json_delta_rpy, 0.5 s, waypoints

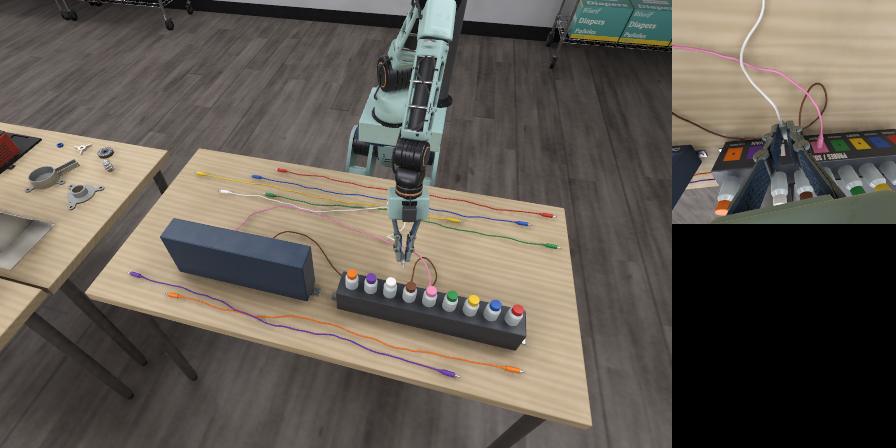R 525 116 89, 28 7 -96, -22 98 1, 11. Base. Camera 1171 133 936, -63 -19 -75, -26 96 -3

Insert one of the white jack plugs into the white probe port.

{"arm": {"position": {"x": 39.1, "y": -14.2, "z": -30.0}, "rotation": {"roll": -0.3, "pitch": 0.2, "yaw": -12.5}, "grip": 0.00}, "base": {"forward": -0.4, "left": 0.3, "turn_left": 0.0}}
